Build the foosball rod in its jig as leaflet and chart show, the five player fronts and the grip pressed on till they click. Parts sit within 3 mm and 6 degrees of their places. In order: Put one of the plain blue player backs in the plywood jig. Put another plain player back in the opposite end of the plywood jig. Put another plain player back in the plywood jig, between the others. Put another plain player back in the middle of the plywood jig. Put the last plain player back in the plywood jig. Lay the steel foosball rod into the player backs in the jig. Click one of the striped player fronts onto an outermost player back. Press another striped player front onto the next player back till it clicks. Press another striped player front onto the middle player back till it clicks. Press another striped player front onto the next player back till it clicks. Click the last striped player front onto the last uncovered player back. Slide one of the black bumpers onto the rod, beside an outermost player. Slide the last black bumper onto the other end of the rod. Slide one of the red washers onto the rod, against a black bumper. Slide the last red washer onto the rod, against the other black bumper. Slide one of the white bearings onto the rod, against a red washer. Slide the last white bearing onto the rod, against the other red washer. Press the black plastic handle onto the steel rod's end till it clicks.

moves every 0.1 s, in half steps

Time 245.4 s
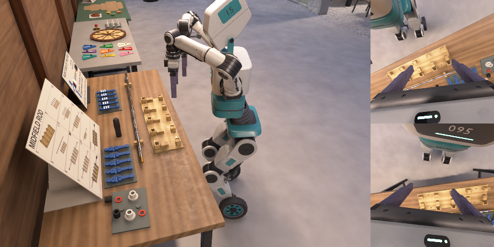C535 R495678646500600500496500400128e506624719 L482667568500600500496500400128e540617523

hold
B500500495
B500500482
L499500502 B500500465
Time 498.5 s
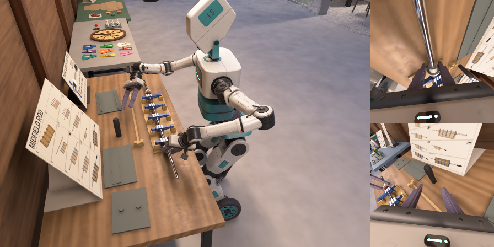C535 R410713601477556420427544552064e465704712 L471732526451574546413457477041e577662497

R496506491502494507500 L513470504
R493512481502488515500 L525440507498502499500
R491514474502486523500 L526428510493506502500
R487518471503484526500 L517430513488512505500e523498513
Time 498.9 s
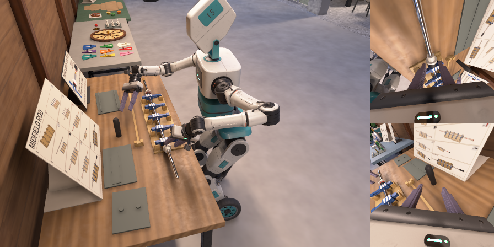C535 R408716597477554419418533546064e464705710 L476719528452575545413455482041e582660500

R486520469503482526500 L497452512483518510500e502510499
R487520467503484528500 L477478508478522512500
R487520467504484528500 L469490508476524512500
R488520468503484526500 L469490508476524512500
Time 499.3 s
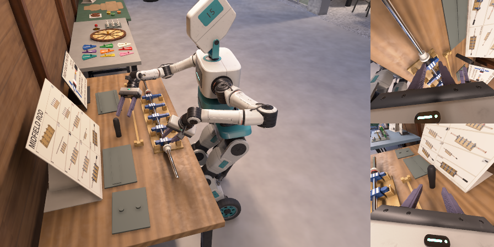C535 R405720590477552418407514535064e463706704 L471713529452579539416446505041e579662499

R486522463503484526500 L474490505480520511500
R485526458502486521500 L478492504483516510500
R487524457501492513500 L483496501486512506500
R490522464500498506500 L489496503490508506500
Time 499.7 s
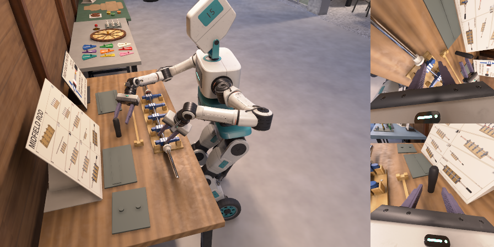C535 R402726580477550416404501526064e463708696 L467712530452580535420443521041e574663496

R495514480
L498498501499502502500
hold
R498500499
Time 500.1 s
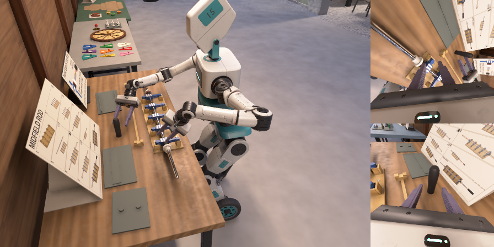C535 R402727579477550416404500527064e462708694 L466712531451580535422442523041e573663496

hold
hold
hold
R501498496502498501500
R501498490
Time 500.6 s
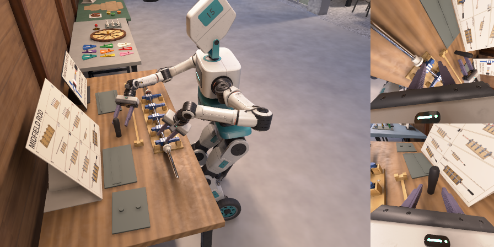C535 R402727578477550416403500526064e462708693 L466712531451580535422442523041e573663496

R496504478
R492514469
R490524462
R489526459
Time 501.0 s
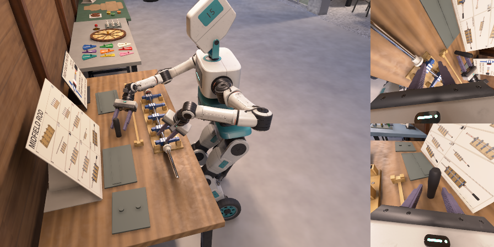C535 R400731571478550416403500526064e462707686 L466712531451580535422442523041e573663496

R491522464
R493516473
R496510486
R498504493
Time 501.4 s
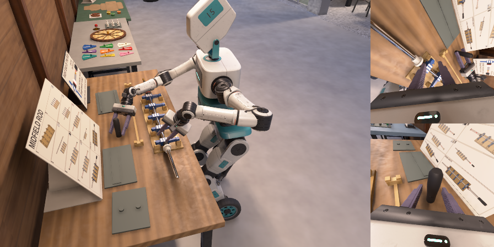C535 R398734566478550417403500526064e462707679 L466712531451580535422442523041e573663496

hold
hold
hold
R499500502500500500460
R500500500500500500460
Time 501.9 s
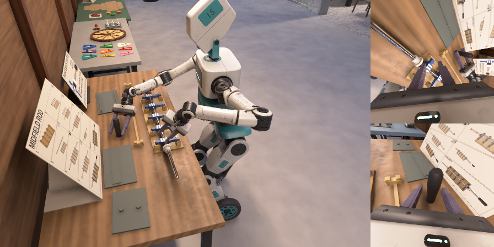C535 R398734566477550417403500526064e462707679 L466712531451580535422442523041e573663496

R500500500500500500460
R500500500500500500460
R500500500500500500463
hold
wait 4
